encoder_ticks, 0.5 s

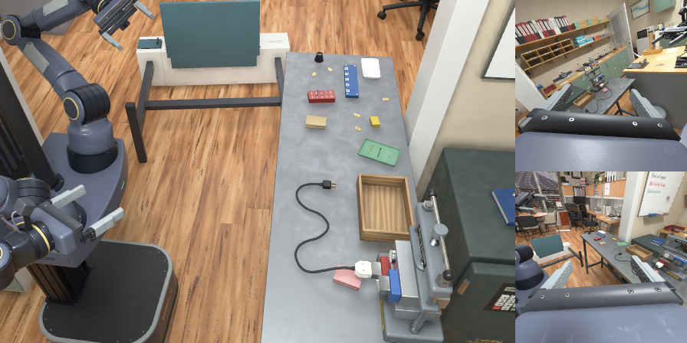R joints -21 -18 -54 100 47 89 74, 332 -313 400, 48 85 -19, 88 -47 10, 110. L joints -27 -58 -17 121 19 49 107, 247 233 458, 76 -65 -7, -61 -67 -42, 110. Torso joints 517. Base. Camera 728 -862 1148, -9 67 -74, 99 13 0
1806,1846,1428,3186,2584,3063,2891,110,1745,1387,1859,3428,2263,2604,3262,110,517,0,0,2048

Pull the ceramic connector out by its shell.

1807,1844,1431,3186,2583,3063,2892,110,1745,1386,1859,3427,2263,2606,3263,110,517,111,11,2057
